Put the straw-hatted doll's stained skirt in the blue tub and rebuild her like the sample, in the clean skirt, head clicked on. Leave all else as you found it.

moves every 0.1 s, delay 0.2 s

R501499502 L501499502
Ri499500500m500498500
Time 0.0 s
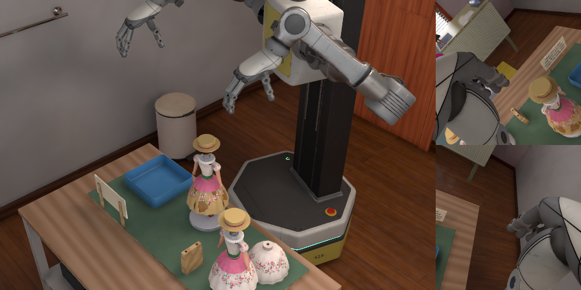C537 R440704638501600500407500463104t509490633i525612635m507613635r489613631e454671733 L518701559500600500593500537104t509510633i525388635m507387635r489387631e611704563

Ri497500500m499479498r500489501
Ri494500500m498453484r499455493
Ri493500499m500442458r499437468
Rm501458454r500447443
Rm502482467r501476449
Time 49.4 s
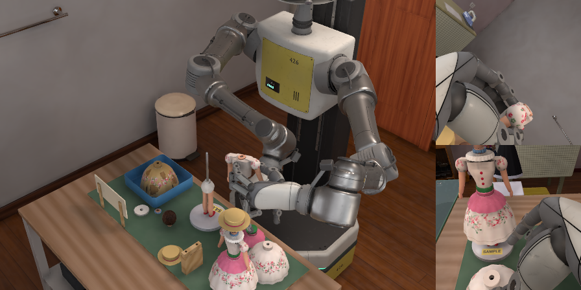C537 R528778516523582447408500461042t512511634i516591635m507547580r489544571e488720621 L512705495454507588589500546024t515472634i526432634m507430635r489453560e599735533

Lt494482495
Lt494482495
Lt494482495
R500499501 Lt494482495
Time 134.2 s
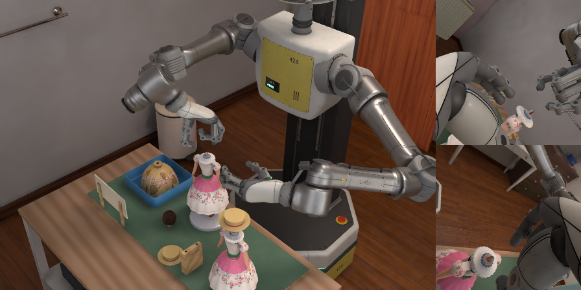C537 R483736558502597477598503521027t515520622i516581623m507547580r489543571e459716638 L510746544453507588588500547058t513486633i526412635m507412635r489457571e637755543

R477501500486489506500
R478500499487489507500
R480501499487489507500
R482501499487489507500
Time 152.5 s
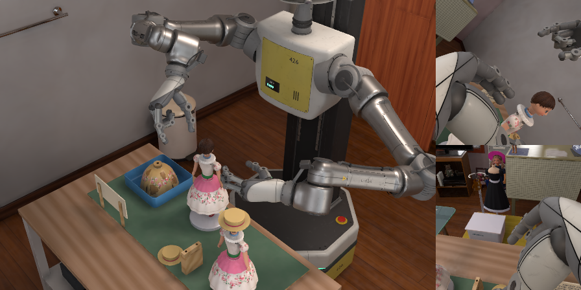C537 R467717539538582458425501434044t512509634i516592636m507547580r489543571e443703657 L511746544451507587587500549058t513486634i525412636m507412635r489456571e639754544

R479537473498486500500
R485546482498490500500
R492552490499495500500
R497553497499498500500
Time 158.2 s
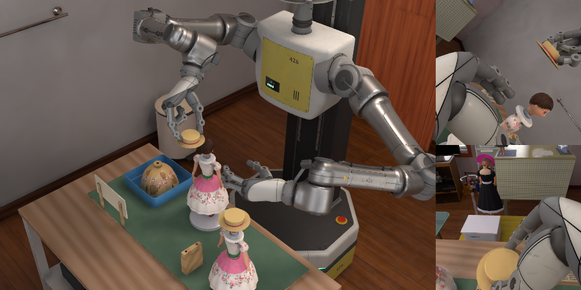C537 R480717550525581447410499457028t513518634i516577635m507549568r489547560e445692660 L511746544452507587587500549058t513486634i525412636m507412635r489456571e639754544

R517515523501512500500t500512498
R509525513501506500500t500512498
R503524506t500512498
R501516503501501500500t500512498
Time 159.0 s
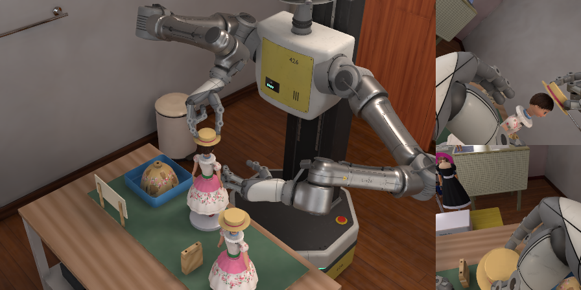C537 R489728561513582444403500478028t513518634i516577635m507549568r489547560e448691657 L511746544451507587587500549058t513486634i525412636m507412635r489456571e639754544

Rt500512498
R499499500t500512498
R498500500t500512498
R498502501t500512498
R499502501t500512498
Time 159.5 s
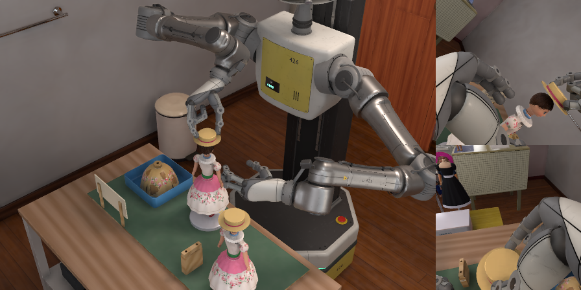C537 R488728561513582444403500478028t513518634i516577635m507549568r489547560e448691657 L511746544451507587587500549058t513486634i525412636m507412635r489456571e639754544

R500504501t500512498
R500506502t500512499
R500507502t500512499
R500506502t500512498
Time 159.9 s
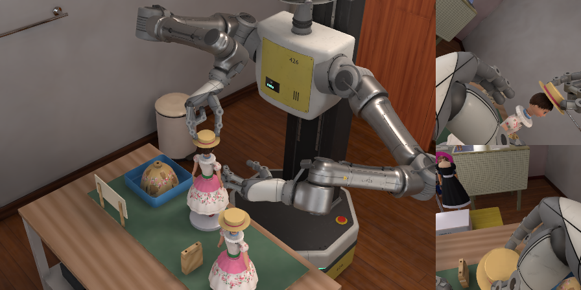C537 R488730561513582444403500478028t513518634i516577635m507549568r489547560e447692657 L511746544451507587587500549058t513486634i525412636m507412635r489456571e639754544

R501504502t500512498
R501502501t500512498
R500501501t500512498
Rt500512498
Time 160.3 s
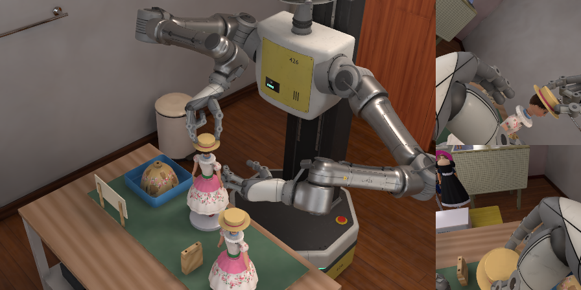C537 R488732561513582444403500478028t513518634i516577635m507549568r489547560e447694657 L511746544451507587587500549058t513486634i525412636m507412635r489456571e639754544

Rt500511498
Rt500511499
Rt500509499i501491499
Rt500503500i500497500
R500501501t500500499i500501500
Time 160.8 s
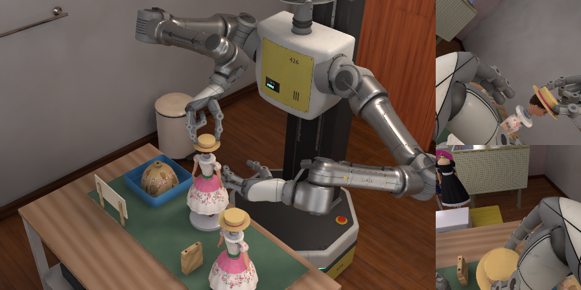C537 R488732561513582444403500478029t513518634i516577635m507549568r489547560e447694657 L511746544451507587587500549058t513486634i525412636m507412635r489456571e639754544

Rt500499500
Ri500501500
Rt500499500i500501500
R500498502t500497500i500503500
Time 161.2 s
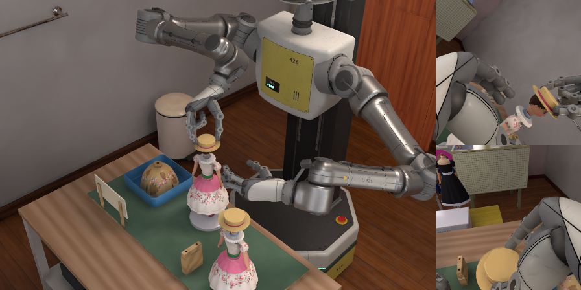C537 R488733561513582444403500478031t513516634i516579636m507549568r489547560e447694657 L511746544451507587587500549058t513486634i525412636m507412635r489456571e639754544

R500493502t499493500i500510500m500499504r500499503
R500487504t498491500i500513500m500499506r500497506
R498480513t498491500i500512500m500500506r500497507
R495476523t499495500m500500507r500498507
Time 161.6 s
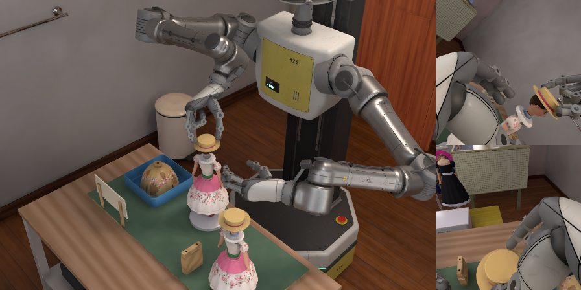C537 R488729562513582444403500478044t512509634i516590636m507548572r489545564e447692657 L511746544451507587587500549058t513486634i525412636m507412635r489456571e639754544

R492474530t500499500m500500506
R493474532t500502500m500499505r500500503
R493476531r500500502
R493478528
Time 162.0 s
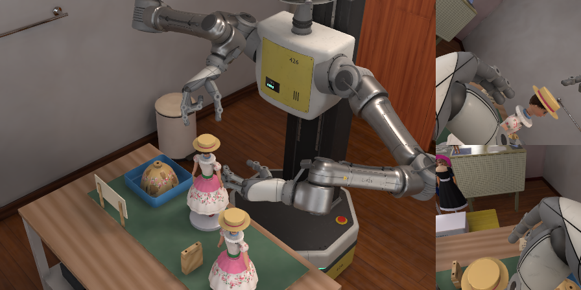C537 R485718574513582443403500478048t511507634i516595636m507547579r489543570e444687667 L511746544451507587587500549058t513486634i525412636m507412635r489456571e639754544

R495483522
R497489515
R498495507
hold
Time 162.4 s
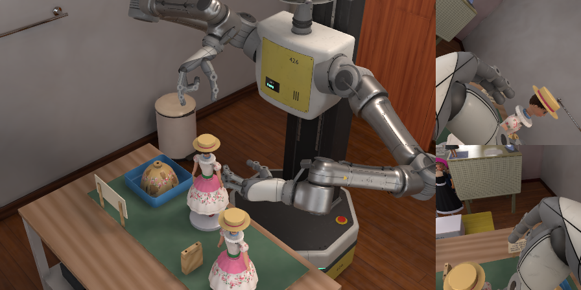C537 R483712582513582444403500478047t512507634i516595636m507547580r489543571e441683675 L511746544451507587587500549058t513486634i525412636m507412635r489456571e639754544

R500499501
hold
hold
hold
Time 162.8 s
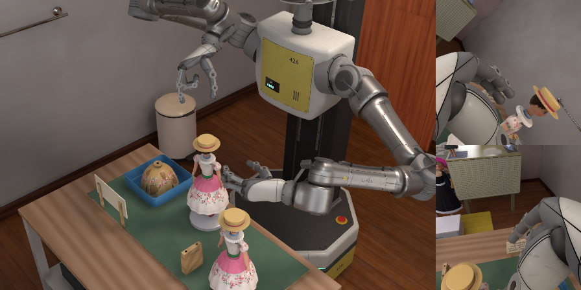C537 R483712582513582444403500478047t512507634i516595636m507547580r489543571e441683676 L511746544451507587587500549058t513486634i525412636m507412635r489456571e639754544

hold
hold
hold
hold
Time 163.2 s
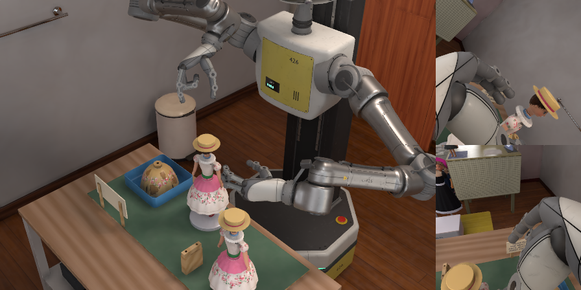C537 R483712582513582444403500478047t512507634i516595636m507547580r489543571e441683676 L511746544451507587587500549058t513486634i525412636m507412635r489456571e639754544

hold
hold
hold
hold
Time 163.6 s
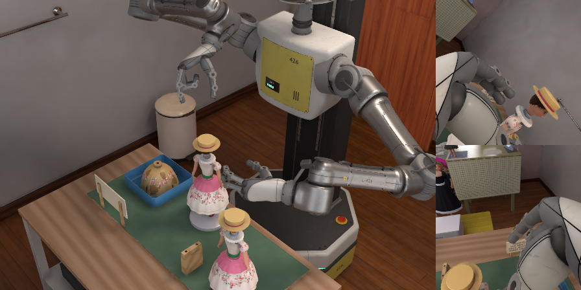C537 R483712582513582444403500478047t512507634i516595636m507547580r489543571e441683676 L511746544451507587587500549058t513486634i525412636m507412635r489456571e639754544

done
